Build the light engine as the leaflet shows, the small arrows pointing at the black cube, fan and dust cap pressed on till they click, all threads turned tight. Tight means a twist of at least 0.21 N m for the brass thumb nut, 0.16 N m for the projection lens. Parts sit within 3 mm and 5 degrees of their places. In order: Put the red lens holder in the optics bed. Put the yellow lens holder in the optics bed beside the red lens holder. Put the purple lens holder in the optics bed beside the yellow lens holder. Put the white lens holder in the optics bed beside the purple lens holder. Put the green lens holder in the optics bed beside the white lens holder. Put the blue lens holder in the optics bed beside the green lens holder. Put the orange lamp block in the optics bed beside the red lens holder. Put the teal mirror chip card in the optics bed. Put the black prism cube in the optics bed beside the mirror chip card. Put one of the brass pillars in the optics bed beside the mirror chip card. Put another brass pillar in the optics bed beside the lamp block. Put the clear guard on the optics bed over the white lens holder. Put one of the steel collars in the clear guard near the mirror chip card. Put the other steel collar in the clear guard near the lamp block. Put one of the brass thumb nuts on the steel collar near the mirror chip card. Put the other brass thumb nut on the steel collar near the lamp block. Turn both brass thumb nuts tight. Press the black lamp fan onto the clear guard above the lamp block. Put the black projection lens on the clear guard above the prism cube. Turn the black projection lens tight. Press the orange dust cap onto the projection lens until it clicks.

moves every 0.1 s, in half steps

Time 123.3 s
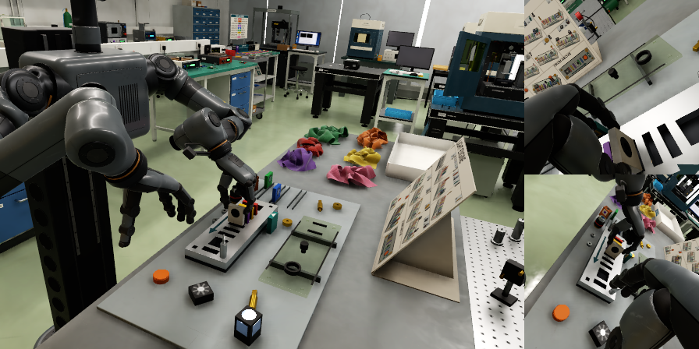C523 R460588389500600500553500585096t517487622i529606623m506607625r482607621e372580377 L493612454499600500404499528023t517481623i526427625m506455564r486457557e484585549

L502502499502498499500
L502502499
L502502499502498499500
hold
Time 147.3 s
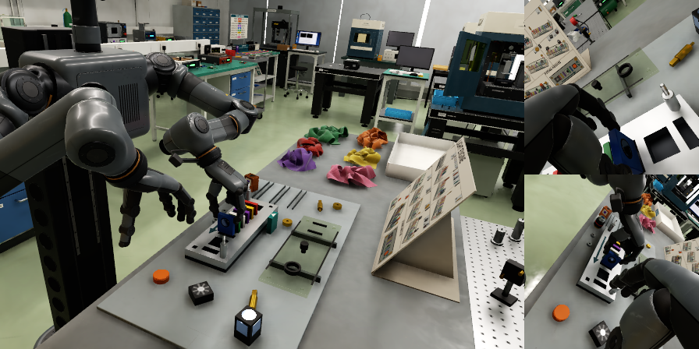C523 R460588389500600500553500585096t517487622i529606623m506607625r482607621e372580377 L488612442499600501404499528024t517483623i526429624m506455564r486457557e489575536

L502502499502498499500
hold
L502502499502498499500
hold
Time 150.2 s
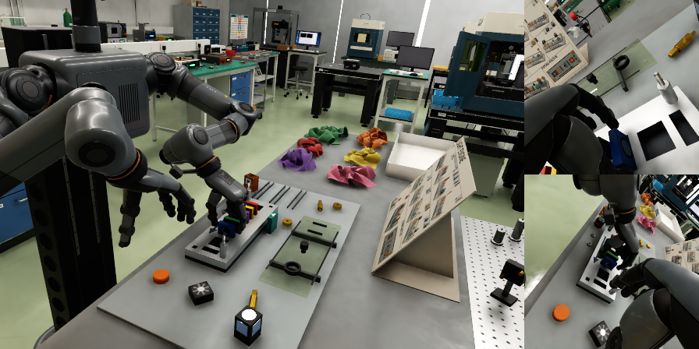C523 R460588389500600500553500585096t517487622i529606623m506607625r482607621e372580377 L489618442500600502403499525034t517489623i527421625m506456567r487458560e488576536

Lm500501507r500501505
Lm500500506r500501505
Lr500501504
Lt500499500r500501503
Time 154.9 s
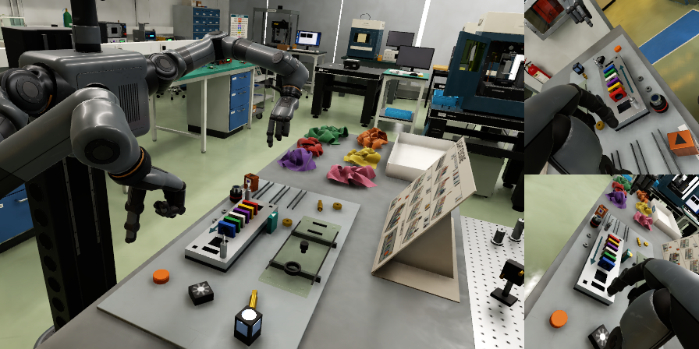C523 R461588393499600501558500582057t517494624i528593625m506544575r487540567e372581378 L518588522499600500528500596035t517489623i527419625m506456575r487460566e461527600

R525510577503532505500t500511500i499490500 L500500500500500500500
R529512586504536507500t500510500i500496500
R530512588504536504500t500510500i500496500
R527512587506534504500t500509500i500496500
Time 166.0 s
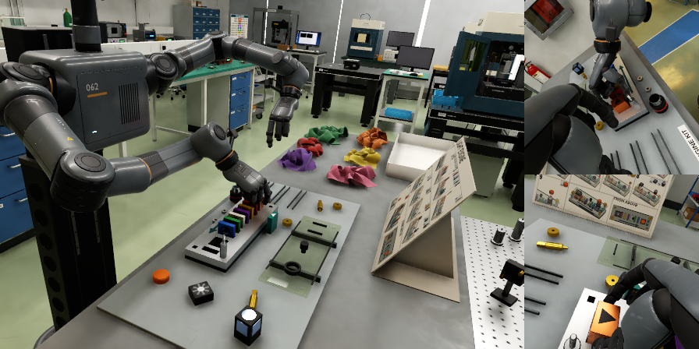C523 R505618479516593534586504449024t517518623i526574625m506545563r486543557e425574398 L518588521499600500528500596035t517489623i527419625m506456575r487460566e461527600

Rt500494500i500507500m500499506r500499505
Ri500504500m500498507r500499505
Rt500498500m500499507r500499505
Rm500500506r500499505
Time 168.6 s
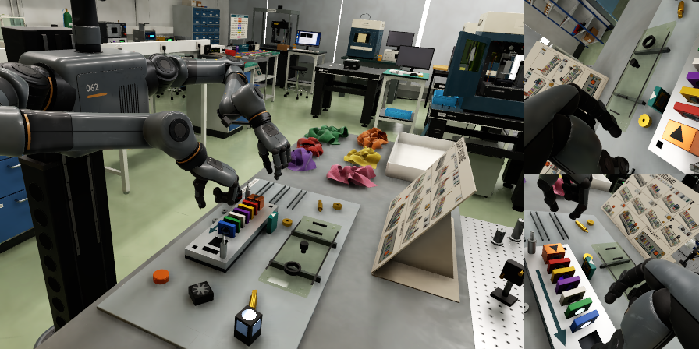C523 R482598433495598517597501526032t517513623i526579625m506544574r487540567e384541370 L517601486518598510436505576013t517474624i525434625m506456575r487460567e476549590

R465482430492464497500e448462499 L501518453504464491500
R465482430492464497500 L499518453504464491500
R465482430492464497500 L498516452506464490500
R464482431494464496500 L498516452507464492500
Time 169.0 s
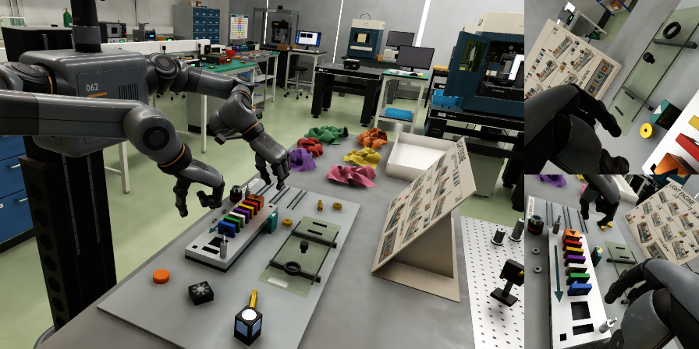C523 R475594418495599510587500550032t517513623i526579625m506544574r487540567e373534370 L517605476521596518418507556013t517474624i525433625m506456575r487460567e486563573

R464482431494464496500 L498518452506464495500
R463482429494464496500 L499518453506464495500
R464482431494464496500 L499518453508464494500
R464482431495464494500 L499520458508468494500
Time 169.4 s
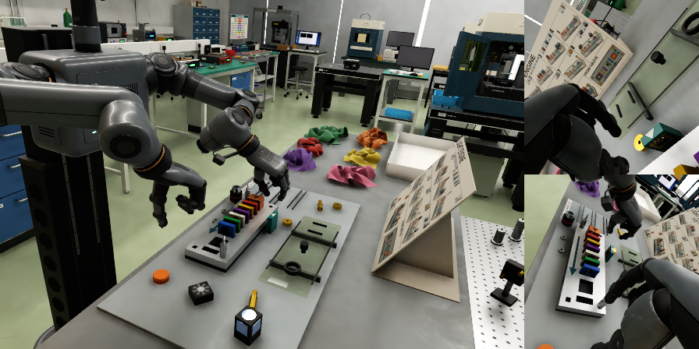C523 R467590403497600504571499571032t517513623i526579625m506544574r487540567e366531371 L517608467518594528406508532013t517474624i525433625m506456575r487460567e490570552

R467484434496466496500 L497524463506474495500
R472486444496470497500 L497524477503482496500e498510452
R478492460497478499500 L501522488501490497500e498504474
R488496479497488499500 L501514497
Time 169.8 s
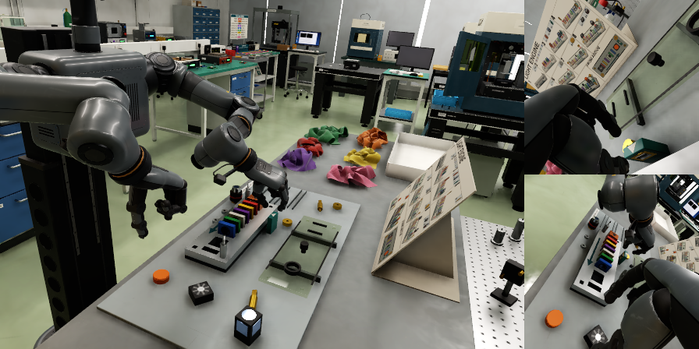C523 R461587390501600501554498584032t517513623i526579625m506544574r487540567e363530372 L516613461516593534402510518013t517474624i525433625m506456575r487460567e490573541

hold
L498500501
hold
L500502500
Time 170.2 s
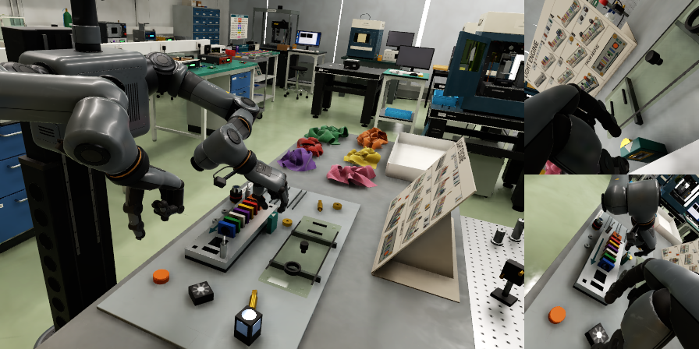C523 R461587390501600500552499585032t517513623i526579625m506544574r487540567e363530372 L516614461516593534402511518013t517474624i525433625m506456575r487460567e490573540

L502508499
R500498500 L503516501500498500500
L501522502
L500526500t500497500i500502500
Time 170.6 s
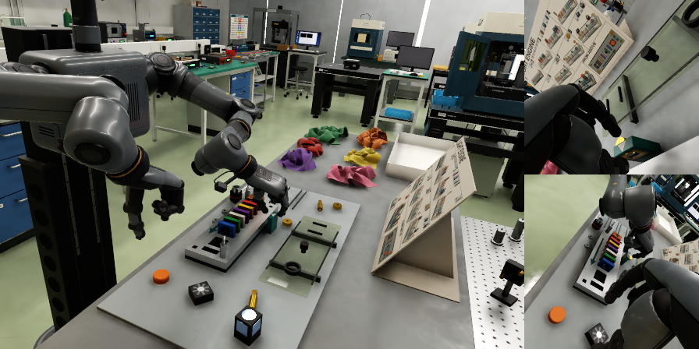C523 R461587390501600500552499585032t517513623i526579625m506544574r487540567e363530372 L517617461516593534402510517013t517474624i525433625m506456575r487460567e489575540

L500524500t500496499
L500516500t501490498i500508498m500500498r500500498
L500508500t500499500i500501500m500501500r500500499
Lt501494499i500506499m500500499r500500499
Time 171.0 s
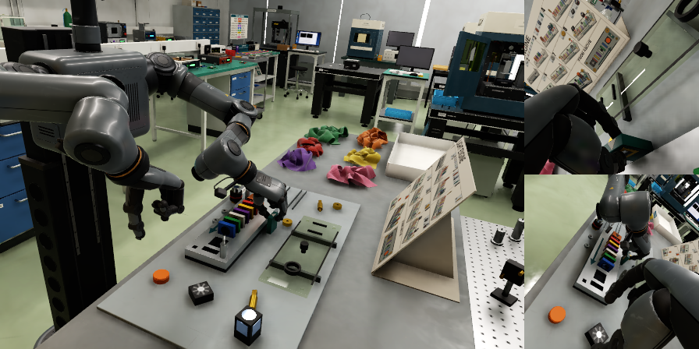C523 R461587390501600500552499585032t517513623i526579625m506544574r487540567e363530372 L517621461516593534402510517005t517468623i525438624m506456574r487460566e489576540

Lt499504501i500498501m500500501r500500501
Lt500500501i500500501
Lt500501500i500500501
Lt501491498i500509498m500500498r500500498
Lt502483495i499516494m500500497r500500497
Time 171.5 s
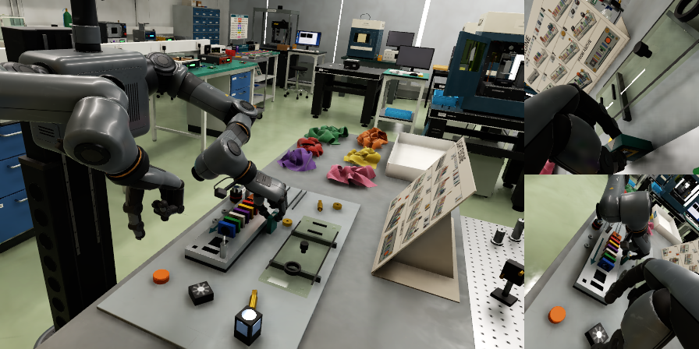C523 R461587390501600500552499585032t517513623i526579625m506544574r487540567e363530372 L517621461516593534402510517003t517467623i525440625m506456574r487460566e489576540

Lt500501500i500501500m500500501r500500501
Lt501496499i500506498m500500501r500500501
Lt502490497i499512496m500500498r500500498
Lt502483494i499517493r500500497
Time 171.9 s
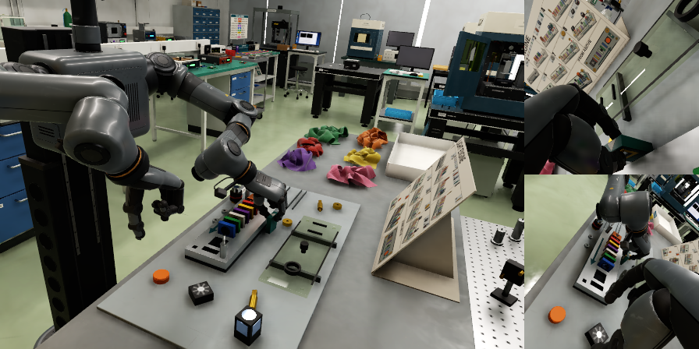C523 R461587390501600500552499585032t517513623i526579625m506544574r487540567e363530372 L517621461516593534402510517001t516466623i524442624m506456572r487460564e489576540

Lr500500497
Lm500500497r500500497
Lt504484495m500500497
Lm500500497r500500497
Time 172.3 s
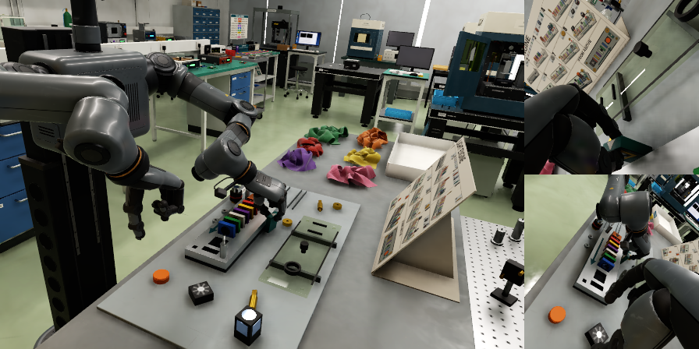C523 R461587390501600500552499585032t517513623i526579625m506544574r487540567e363530372 L517621461516593534402510517000t515465622i524442624m506456569r487460561e489576540

Lm500500497r500500497
L500498500
L500488500t505485495m500500497r500499498
L500474500
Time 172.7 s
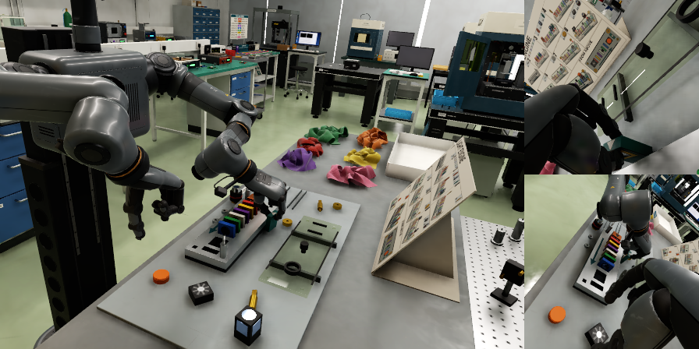C523 R461587390501600500552499585032t517513623i526579625m506544574r487540567e363530372 L517619461516593534402510517000t515465623i524442624m506456565r487459558e489576540

L496462497500504500500
L492456493500508500500t505484495m500499498r500499499
L484460486500516500500
L476466478500526500500e510478502
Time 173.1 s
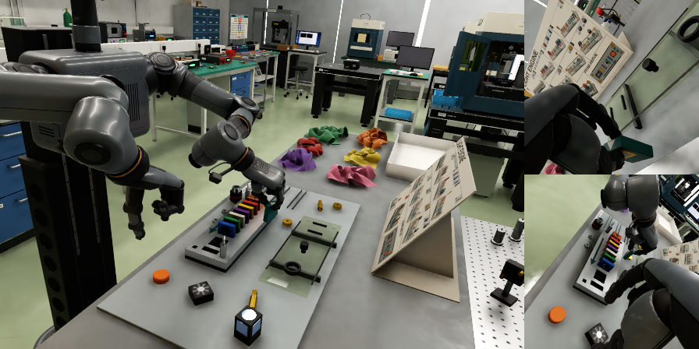C523 R461587390501600500552499585032t517513623i526579625m506544574r487540567e363530372 L514611459519593532404511526000t515465623i524442624m506455563r487458557e490573540

L471474472500534500500
L470476470500536500500
L467478469501538502500
L467480470500538500500
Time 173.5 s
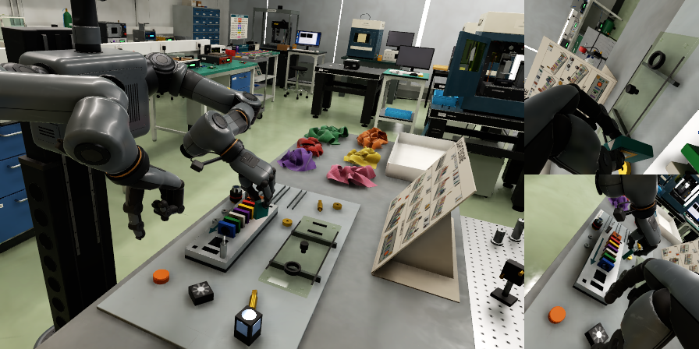C523 R461587390501600500552499585032t517513623i526579625m506544574r487540567e363531372 L508606452527593526415510552000t515465623i524442624m506455563r487458557e491569542

L467480470500538500500
L467482470500538500500
L467486470500538500500e504486509
L468492471500538500500e504486507
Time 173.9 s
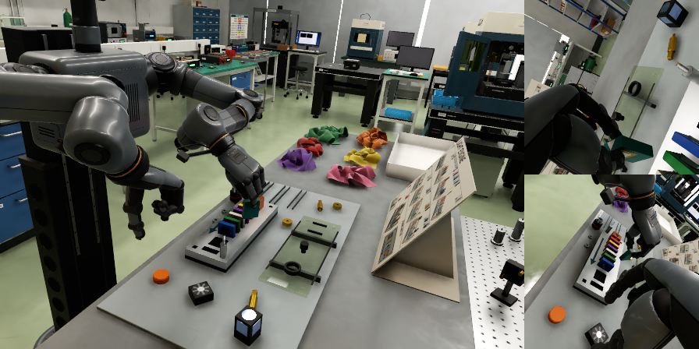C523 R461587390501600500552499585032t517513623i526579625m506544574r487540567e363530372 L501603445534592518433510574000t516465623i524442624m506455563r487458557e492567542

L468496471499538503500e502490508
L470498470499536503500t506484494r500499499e502496508
L468498471498538501500e501494502
R500500500 L468498471500538500500
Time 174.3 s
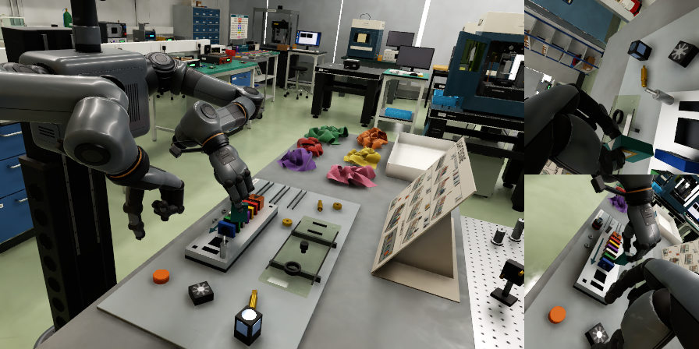C523 R461587390501600500552499585032t517513623i526579625m506544574r487540567e363530372 L494602438537593507456510589000t516465623i524442624m506455563r486457556e493565543

L470498470500538500500
L470498470498538501500
L470498470498538501500
L470498470498538501500
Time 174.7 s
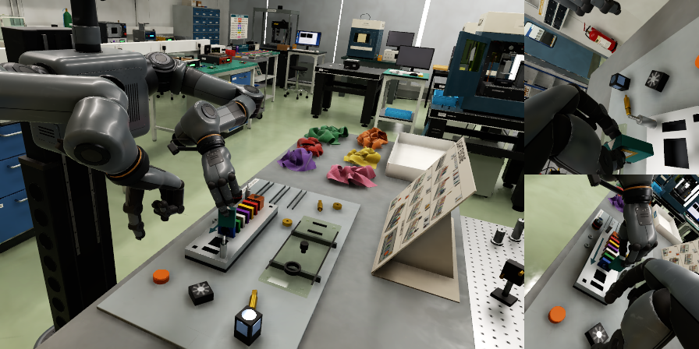C523 R461587390501600500552499585032t517513623i526579625m506544574r487540567e363530372 L489602432537593498479510597000t517465623i524442624m506455563r486457556e493564543

L470498470501538502500
L470500470501536502500
L474506475498532501500
L479516479498526501500
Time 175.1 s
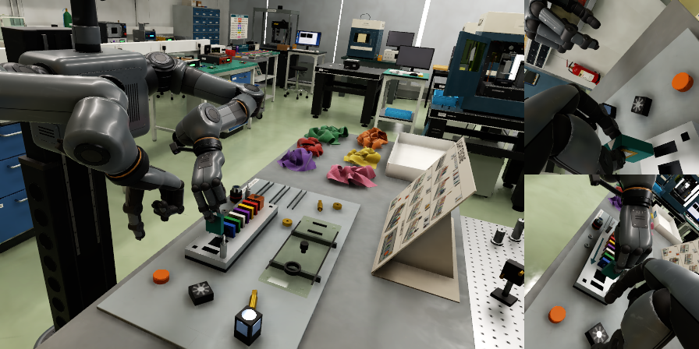C523 R461587390501600500552499585032t517513623i526579625m506544574r487540567e363530372 L482602426535593488506510599000t517465623i524442624m506455563r486457556e493562542

L488528488500516500500
L493540495500508500500e497512499
L497540499
L500530500
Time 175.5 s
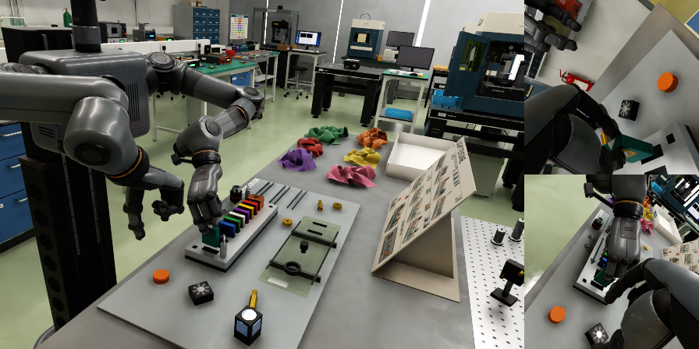C523 R461587390501600500552499585032t517513623i526579625m506544574r487540567e363531372 L480609424534593485514510598000t517465623i524442624m506455563r486457556e493565541

L500518500
hold
hold
hold
L501500502496498502500
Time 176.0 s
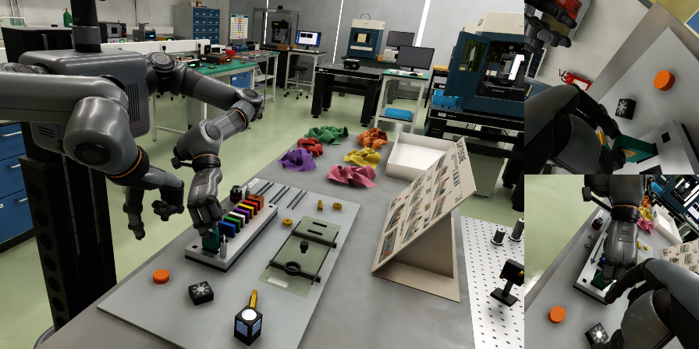C523 R461587390501600500552499585032t517513623i526579625m506544574r487540567e363530372 L480612424534593485514510599000t517465623i524442624m506455563r486457556e492566541

L501502502495494503500
L499504503493492504500
L499502503492494502500
L501502502496496500500
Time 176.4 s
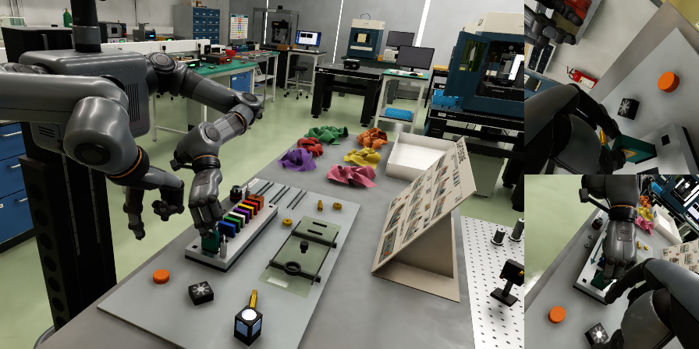C523 R461587390501600500552499585032t517513623i526579625m506544574r487540567e363530372 L480612424533593482509516598000t517465623i524442624m506455563r486457556e491570543

hold
hold
hold
L498502501
L498504501
